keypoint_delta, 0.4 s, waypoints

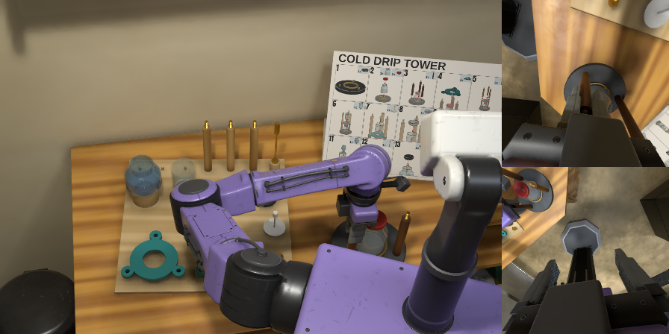R 443 968 777, 0 100 0, 96 0 -28, 94. L 245 1255 955, 0 100 0, -12 0 99, 19. Base. Camera 1377, 2 74 67, 100 -2 0

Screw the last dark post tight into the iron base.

R500500501 L500500501497500510509500492 B500500500
